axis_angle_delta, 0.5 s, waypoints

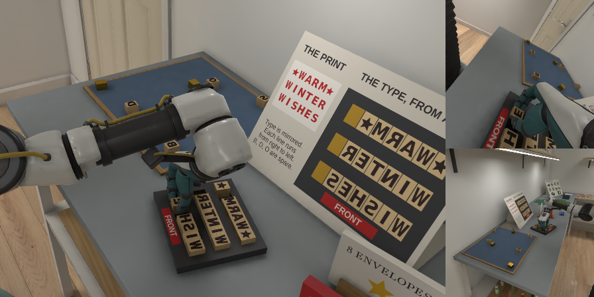R 446 -515 31, -12 7 -99, 52 85 0, 17, tips 15 29 124, 23 62 125, 6 61 125, -10 43 56, -22 42 51. Base. Camera -5 -961 635, 63 49 -60, 65 -76 6

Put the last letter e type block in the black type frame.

position: 0.0 0.0 0.0; gripper: 2.7; thumb: 0.0 -0.5 0.0; index: 0.0 0.6 0.0; middle: 0.0 0.6 0.0; ring: 0.0 0.0 0.0; little: 0.1 -0.1 0.1
base: 0.0 0.0 0.0
